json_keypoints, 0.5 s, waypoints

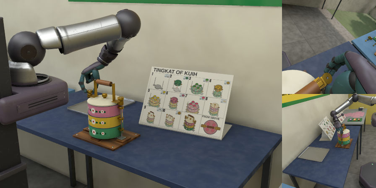R 473 154 208, -15 -8 -99, -52 85 1, 25, tips 15 27 124, 24 66 126, 6 67 125, -10 43 56, -22 42 51. Base. Camera -583 -958 659, 75 58 -30, 61 -79 -1
{"arm": {"points": [490.5, 164.0, 326.3, 484.2, 134.7, 208.0, 460.9, 172.9, 208.2], "thumb": [14.6, 27.0, 124.2], "index": [23.6, 66.2, 125.9], "middle": [6.0, 67.3, 125.4], "ring": [-10.0, 43.2, 55.6], "little": [-22.0, 41.9, 50.6]}, "base": [0.0, 0.0, 0.000]}

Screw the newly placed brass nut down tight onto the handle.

{"arm": {"points": [479.6, 174.1, 325.7, 496.5, 147.0, 207.5, 450.0, 161.9, 207.5], "thumb": [14.5, 25.9, 124.2], "index": [23.1, 69.3, 125.9], "middle": [6.0, 68.3, 125.4], "ring": [-9.9, 40.8, 61.8], "little": [-21.1, 39.9, 55.8]}, "base": [0.1, 0.3, 0.000]}
